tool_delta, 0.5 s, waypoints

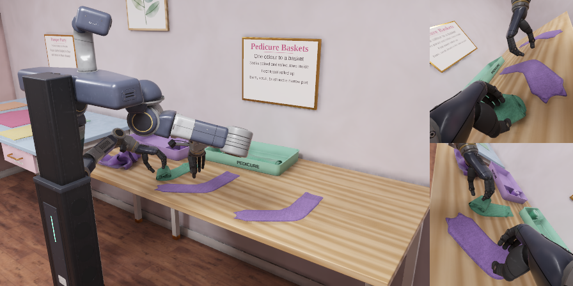R -107 664 1553, 0 100 1, -13 -1 99, 35, tips 15 22 124, 21 72 125, 4 71 125, -12 71 121, -28 74 109. L -285 700 1704, 35 94 0, -93 34 -10, 36, tips 15 -21 124, 21 -72 125, 4 -73 125, -12 -73 122, -27 -75 110. Base. Camera 751, -1 32 95, 100 2 0

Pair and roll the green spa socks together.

R500500500500500500501t500500500i501501500m500501500r500500500l500500500 L499508524503500501501t500500500i500500500m500500500r500500500l500500500 B500500500
